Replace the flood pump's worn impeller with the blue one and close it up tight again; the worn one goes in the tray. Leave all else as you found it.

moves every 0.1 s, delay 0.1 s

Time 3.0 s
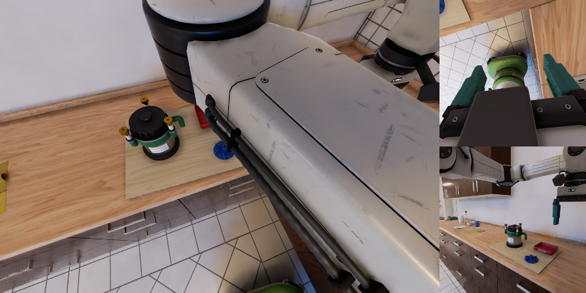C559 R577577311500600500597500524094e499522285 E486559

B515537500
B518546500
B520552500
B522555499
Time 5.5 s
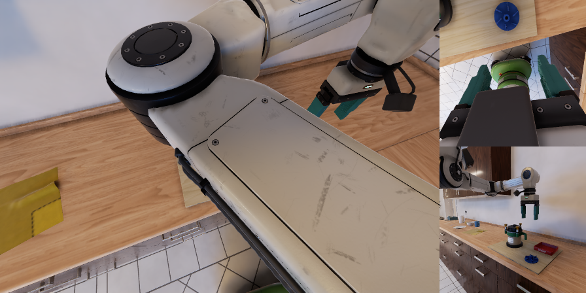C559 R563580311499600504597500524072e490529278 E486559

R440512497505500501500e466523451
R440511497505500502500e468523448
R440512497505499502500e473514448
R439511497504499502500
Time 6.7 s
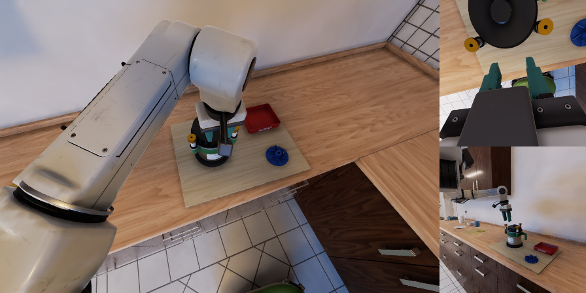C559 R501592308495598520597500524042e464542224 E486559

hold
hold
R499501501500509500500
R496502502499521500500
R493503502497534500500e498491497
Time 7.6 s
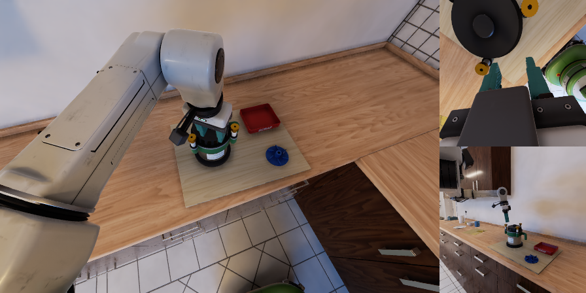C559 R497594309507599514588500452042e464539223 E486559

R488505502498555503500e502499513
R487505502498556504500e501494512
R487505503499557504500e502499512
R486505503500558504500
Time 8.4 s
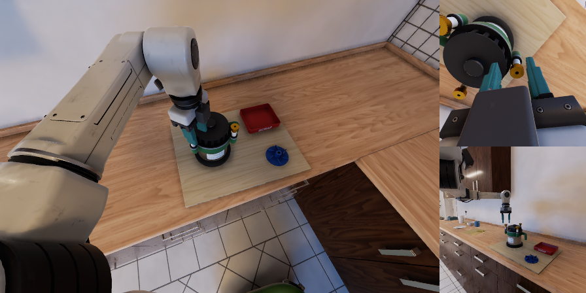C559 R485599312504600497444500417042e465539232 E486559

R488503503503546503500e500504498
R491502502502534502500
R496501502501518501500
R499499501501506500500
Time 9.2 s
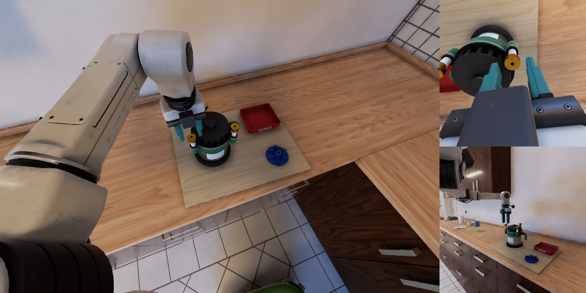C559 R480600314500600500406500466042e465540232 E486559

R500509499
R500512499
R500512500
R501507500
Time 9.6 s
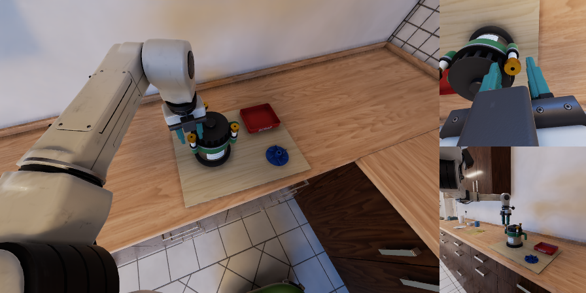C559 R481604314500600500406500466042e466542232 E486559

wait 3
R500500500500500500460
R500500500500500500460
R500500500500500500460
hold
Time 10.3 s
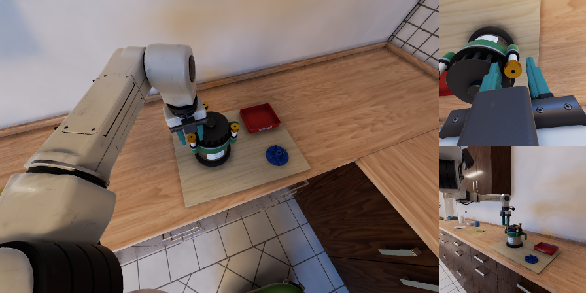C559 R481605314500600500406500466042e466543232 E486559

R500499500500500500460
hold
hold
hold
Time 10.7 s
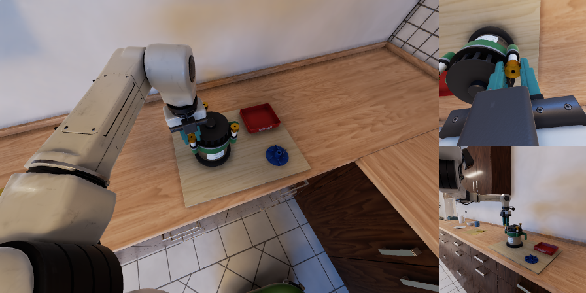C559 R481605314500600500406500466025e466543232 E486559

R500499500500496500500
R500499500500475500500
R500499500500452500500e501504500
R500499500500441500500
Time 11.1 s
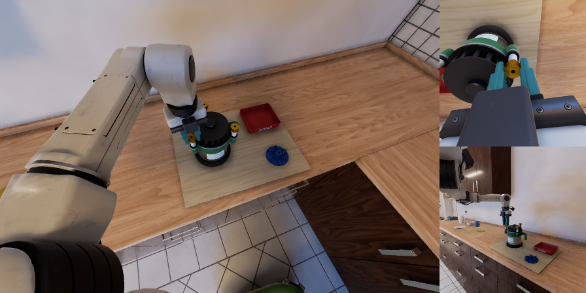C559 R481605314500600500412500453025e466544232 E486559

R500499500500439500500
R500499500500439500500e501506500
R500499500500439500500
R500499500500438500500
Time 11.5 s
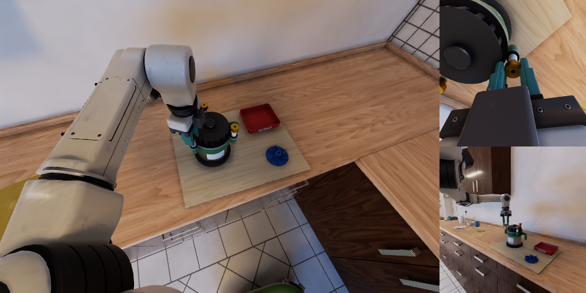C559 R481605314500600500480500402025e467547232 E486559

R500499500500438500500e502508500
R500499500500439500500
R500499500500439500500
R500499500500438500500
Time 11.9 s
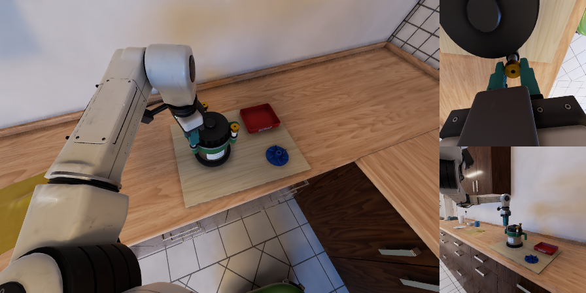C559 R481605314500600500564500423025e468551232 E486559

R500499500500438500500e503510500
R500499500500439500500
R500499500500439500500
R500499500500439500500e504511501
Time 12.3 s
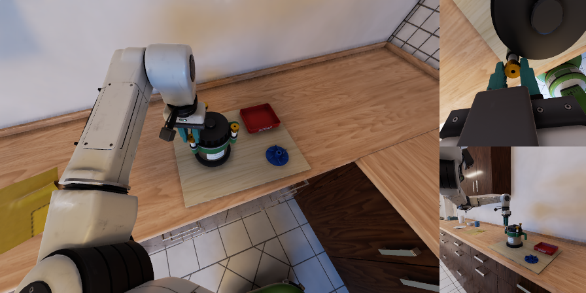C559 R481605314500600500600500503025e469556232 E486559

R500499500500439500500
R500499500500439500500
R500499500500438500500e505511501
R500497500500438500500
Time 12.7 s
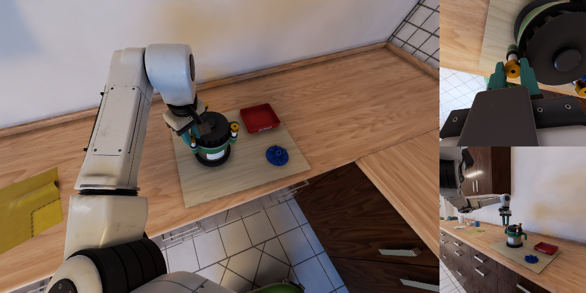C559 R481605314500600500569500572025e471562233 E486559

R500496500500439500500
R500496500500439500500
R500496500500439500500e507512504
R500496500500438500500e507511504
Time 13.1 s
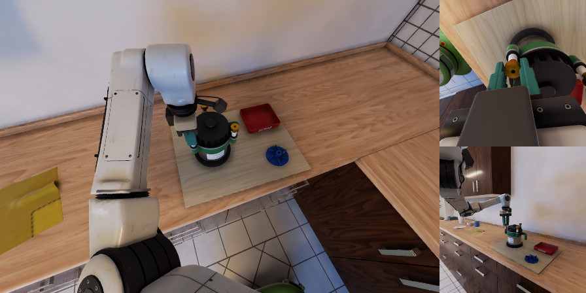C559 R481605314500600500486500599025e475568234 E486559

R500496500500442500500e508512504
R500496500500464500500
R500496500500487500500
hold
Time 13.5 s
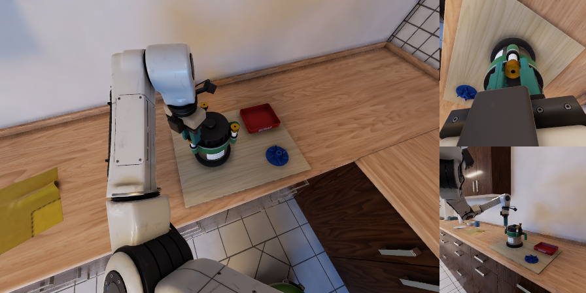C559 R481605314500600500415500553025e478573235 E486559

hold
R500497500500502500510
R500499500500503500507e495493498
R500499500500505500500e493490497
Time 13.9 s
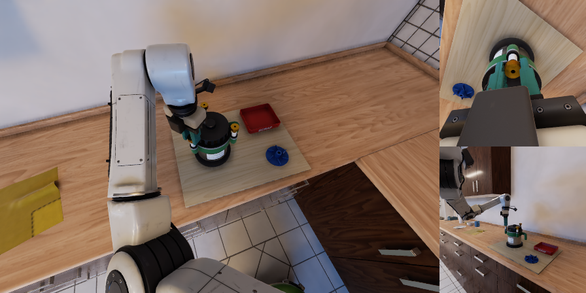C559 R481605314500600500414500552025e478573235 E486559

R500499500500510500500e492487496
R501500500500528500500e483469493
R500500500500547500500e478454492
R499500498500557500500e484463494
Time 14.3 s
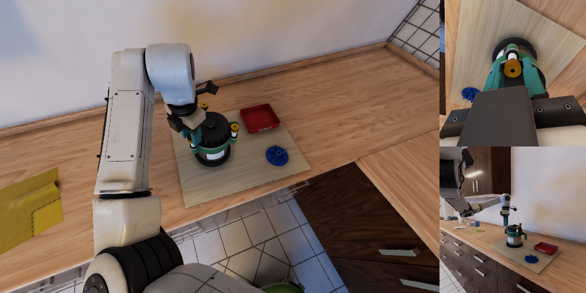C559 R481605314500600500427500568032e473565234 E486559

R501501499500559499500
R501501499500559499500e496489500
R500500500500559500500
R500499500500559500500e496488499
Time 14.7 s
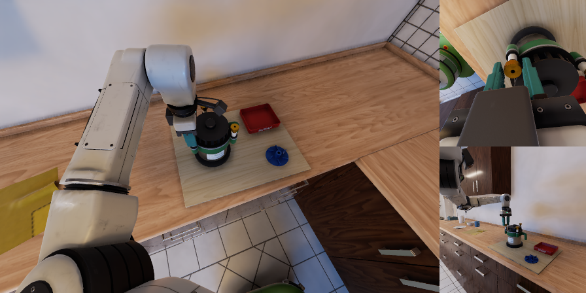C559 R481605314500600500503500600032e469554232 E486559

R500499500500559500500
R500499499500559500500e497489499
R500499500500559500500
R500500500500559500500
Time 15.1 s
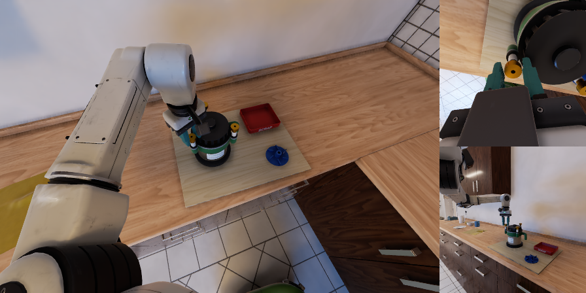C559 R481605314500600500578500563032e467550232 E486559

R500500500500559500500e498491500
R500499500500559500500
R500499500500559500500e498490500
R501500500500559500500
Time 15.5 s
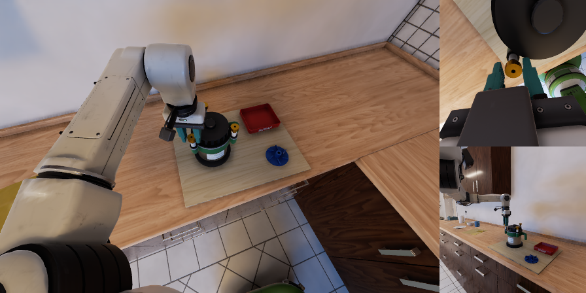C559 R480605314500600500598500481032e467546232 E486559

R500500499500559500500
R500500500500559500500
R500499500500559500500
R500499500500559500500
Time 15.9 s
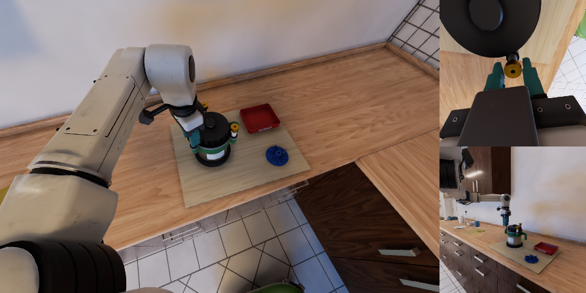C559 R481605314500600500549500413032e466544232 E486559

R500500500500559500500
R500500500500559500500e499493501
R501499499500559500500
R500499499501559500500
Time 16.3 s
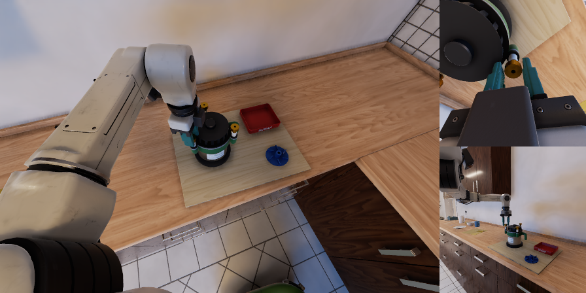C559 R481605314500600500466500406032e466542233 E486559

R500500500500555500500e499495499
R500500500500535500500
hold
R500499500500502500500
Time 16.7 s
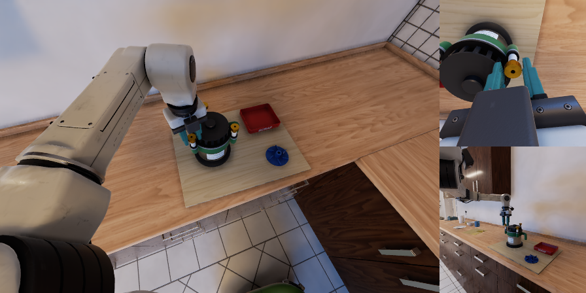C559 R481605314500600500414500450032e466540233 E486559

hold
hold
R500500500500500500468
hold
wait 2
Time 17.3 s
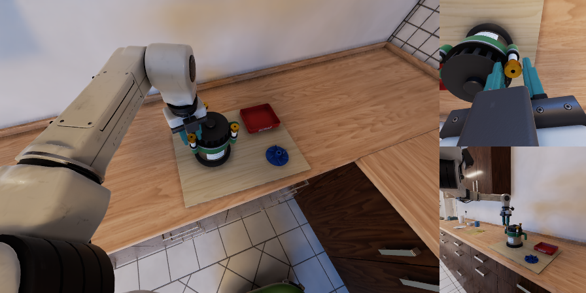C559 R481605314500600500411500454032e466540233 E486559

hold
hold
R500499499500486500500
R500499499500463500500e500502499
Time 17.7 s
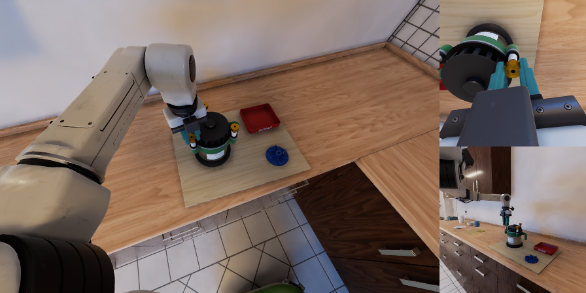C559 R481605314500600500411500454023e466540233 E486559

R500499499500446500500
R500499500500440500500e501505500
R500499500500438500500
R501499500500438500500e501506500
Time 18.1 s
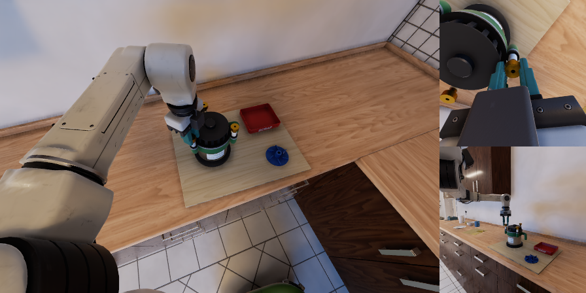C559 R481605314500600500460500408023e466542233 E486559

R501499500500439500500
R500499500501439500500e500504498
R500499500501439500500
R500499500500438500500
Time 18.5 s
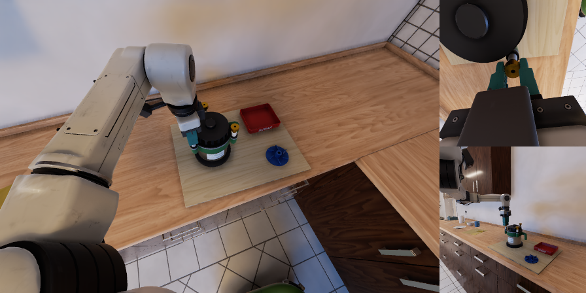C559 R481605314500600500536500407023e466545232 E486559

R500499500500438500500e502508500
R500499500500439500500
R500499500500439500500
R500499500500439500500e502509500
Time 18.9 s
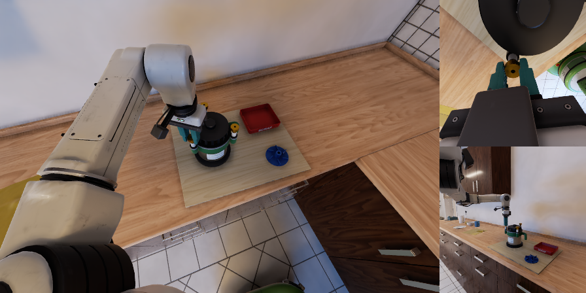C559 R481605314500600500598500482023e467548232 E486559

R500499500500438500500
R500499500500438500500e502508501
R500499500500439500500
R500499500500439500500
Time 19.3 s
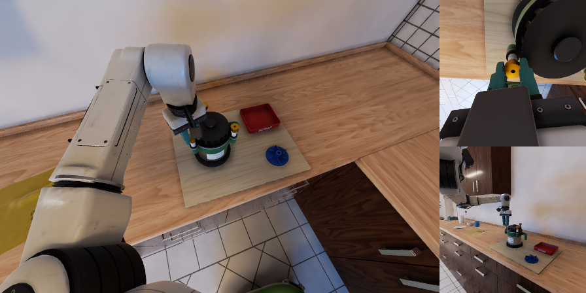C559 R481605314500600500575500566023e468552232 E486559

R500498500500439500500e504510501
R500497500500439500500
R500496500500439500500e504509502
R500496500500438500500e504510502
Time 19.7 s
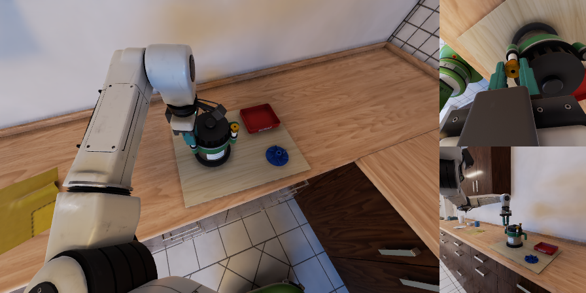C559 R481605314500600500496500600023e470558232 E486559

R500496500500438500500e504510502
R500496500500439500500e505512503
R500496500500452500500e504509502
R500496499500476500500
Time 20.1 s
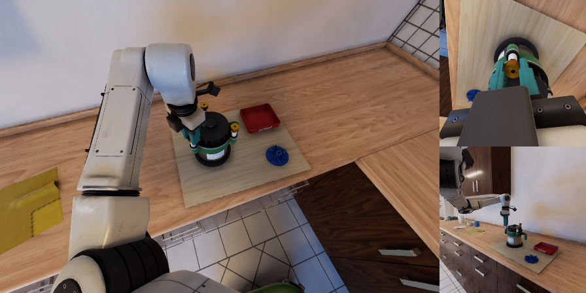C559 R481605314500600500419500559023e472563233 E486559

hold
hold
R500498499500501500510
R500499500500503500509
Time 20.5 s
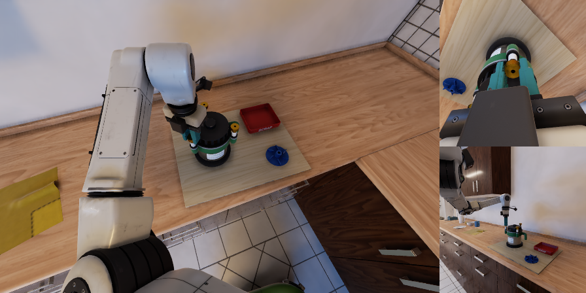C559 R481605314500600500409500541023e472564233 E486559

R500499500500505500500
R500499500500510500500
R501501499500528500500e495488498
R501501499500548500500e490477497
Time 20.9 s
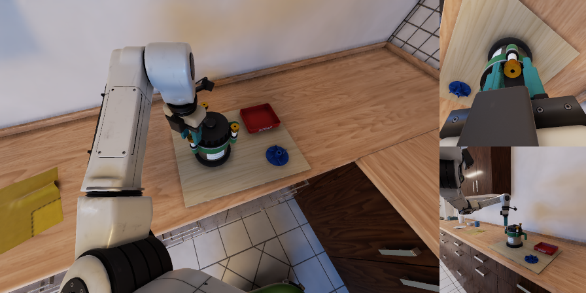C559 R481605314500600500415500552032e472563233 E486559

R500500499500558500500
R500500500500560500500e494484499
R500499500500560500500
R500499500499560500500
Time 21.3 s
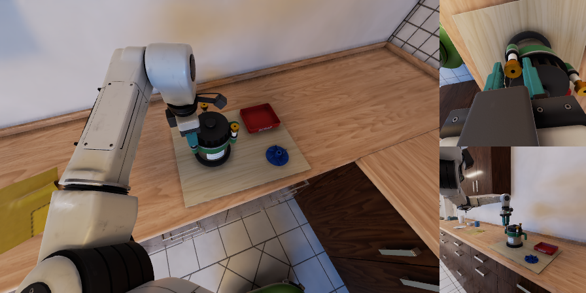C559 R481605314500600500482499598032e469555232 E486559

R500500500499561500500e497489500
R500500500500561500500
R500499499500560500500e497489499
R501499500500560500500
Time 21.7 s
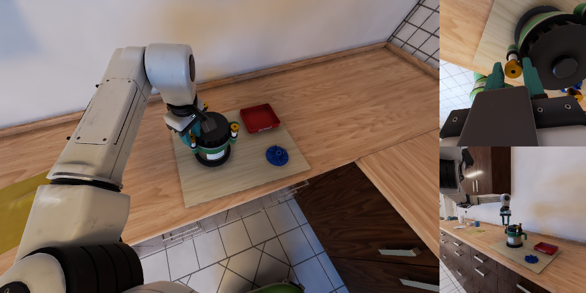C559 R481605314500600500565500576032e468551232 E486559

R500499500500561500500e498491501
R500500500500561500500
R500500500500560500500e498491500
R501500500500560500500
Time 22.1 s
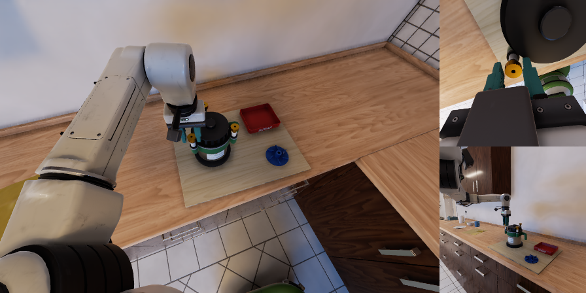C559 R481605314500600500600500498032e467547232 E486559

R500499500500561500500e498490500
R500499499500561500500
R500500500500560500500
R500500500500560500500
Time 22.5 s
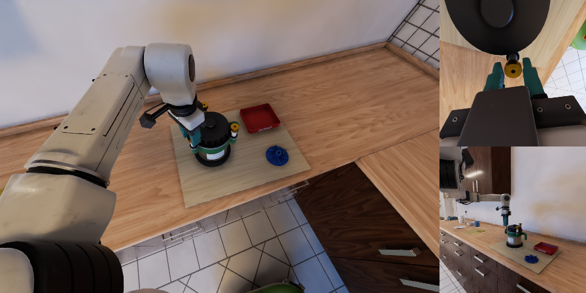C559 R481605314500600500562500421032e466544232 E486559

R500499500500561500500
R500499499500561500500
R500500500500560500500e499494500
R500500500500560500500
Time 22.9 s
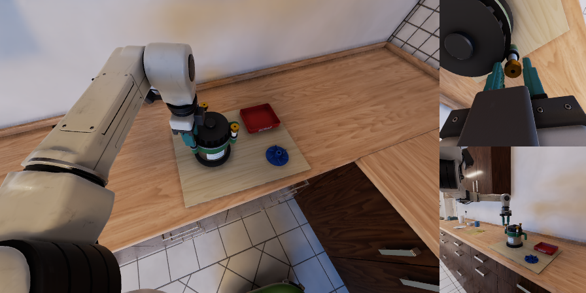C559 R481605314500600500478500402032e466543232 E486559

R500499500500561500500
R500499500500557500500e499494499
R500500500500536500500
hold
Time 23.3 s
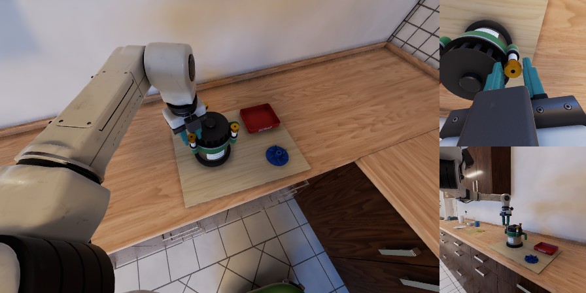C559 R481605314500600500413500450032e466540233 E486559

hold
R500499500501500500500
hold
R500499499500500500500
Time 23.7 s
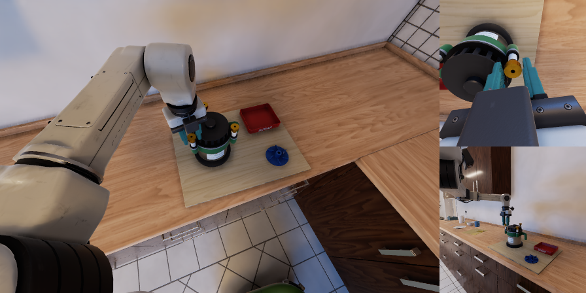C559 R480605314500600500411500454032e466540233 E486559

R501500500500500500468
hold
hold
hold
hold
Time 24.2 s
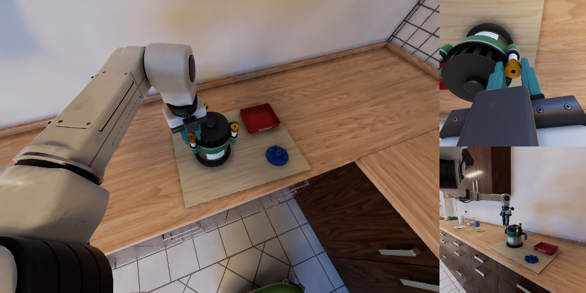C559 R481605314500600500411500454027e465540232 E486559

hold
R500499500500486500500
R500499500500463500500
R500499500500446500500e500502499
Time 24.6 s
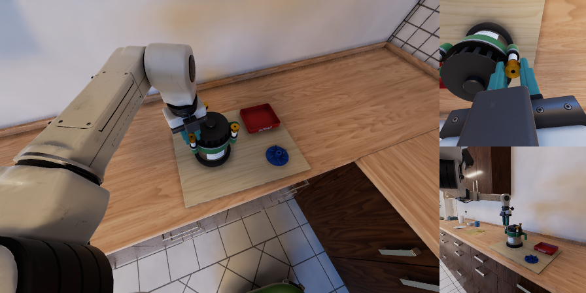C559 R481605314500600500415500448024e466540232 E486559

R500499500500440500500
R500499500500438500500
R500499500500438500500e501506500
R500499500500439500500
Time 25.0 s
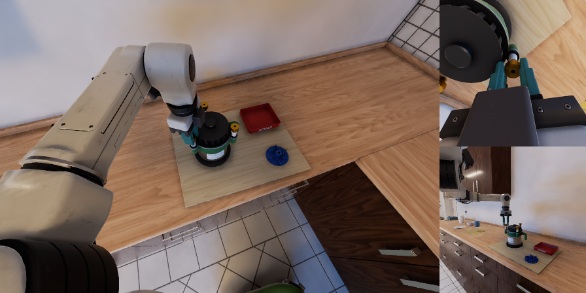C559 R481605314500600500482500402024e466542232 E486559

R500499500500439500500e501505500
R500499500500439500500
R500499500500438500500e501506499
R500499500500438500500
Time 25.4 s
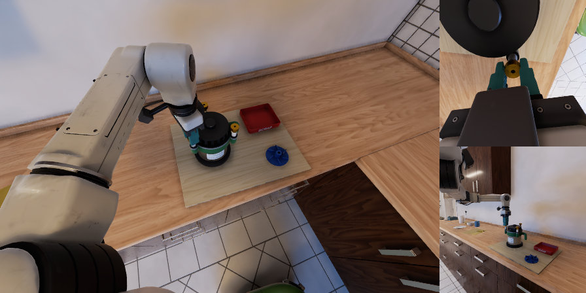C559 R481605314500600500565500424024e466545232 E486559

R500499500500439500500
R500499500500439500500e502509499
R500499500500439500500
R500499500500438500500e502508499
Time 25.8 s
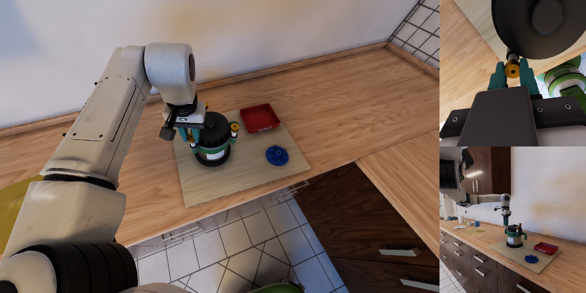C559 R481605314500600500600500504023e467549232 E486559

R500499500500438500500
R500499500500439500500e502509499
R500499500500439500500
R500498500500439500500e503510500
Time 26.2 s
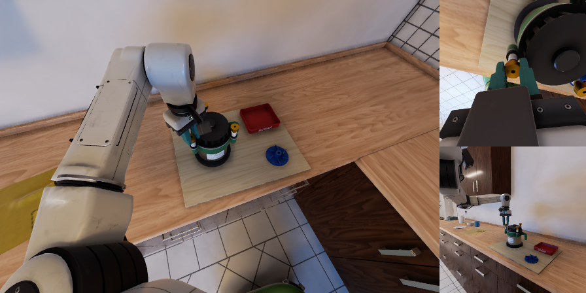C559 R481605314500600500568500574023e468553232 E486559

R500497500500439500500
R500496500500438500500e504510501
R500496500500438500500e504510501
R500496500500439500500e504509502
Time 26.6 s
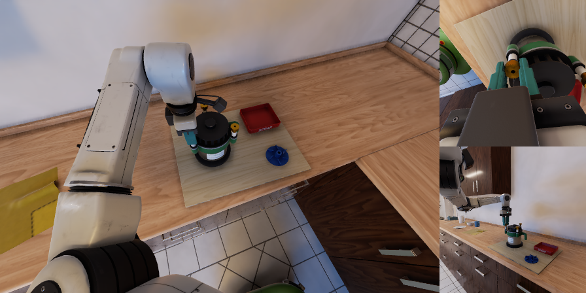C559 R481604314500600500474500596023e470558232 E486559

R500496500500439500500e505512502
R500496500500452500500e505510502
R500496500500476500500e502504501
hold
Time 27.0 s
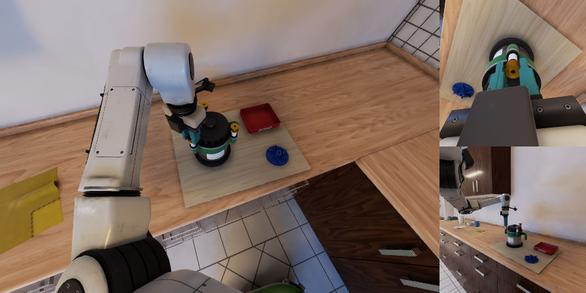C559 R481604314500600500411500546023e472563233 E486559

hold
R500496500500500500500
hold
R500496500500500500510
R500498500500502500509
R500499500500503500500
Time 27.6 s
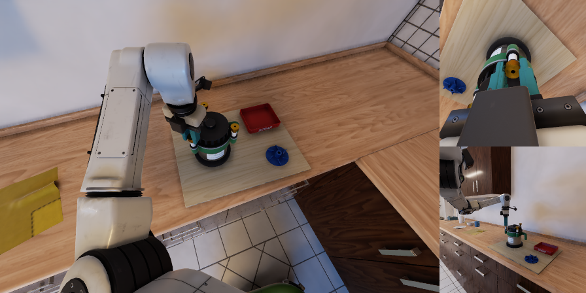C559 R481604314500600500408500540023e472563233 E486559

R500499500500505500500
R501501500500510500500
R501501500500528500500e496491499
R500500499500548500500e490476497
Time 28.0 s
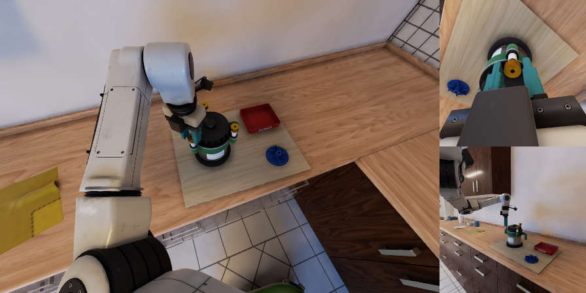C559 R481604314500600500412500548032e472563233 E486559

R500500499500558500500
R500500499500560500500e494483498
R501500500500561500500
R500499500500561500500
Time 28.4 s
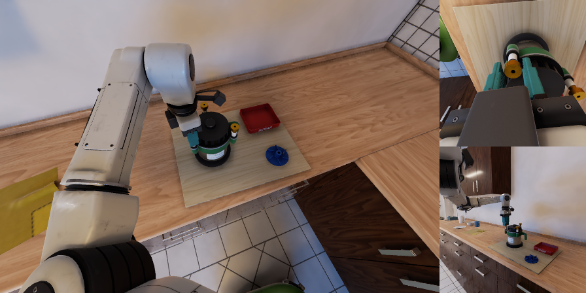C559 R481605314500600500471500596032e469555232 E486559

R500500500500560500500e497490500
R500499500500560500500
R500499499500560500500e497489500
R500499500500561500500
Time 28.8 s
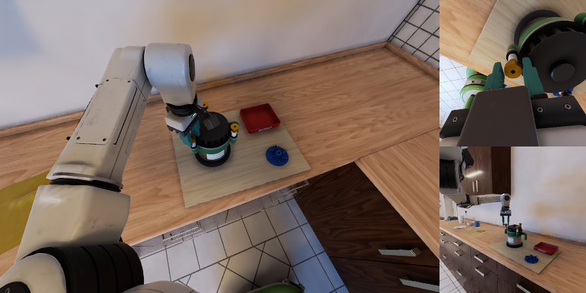C559 R481605314500600500546500589032e468551232 E486559

R500500500500561500500e497488499
R501500500500560500500
R500499499500560500500
R500499500500561500500e498492499
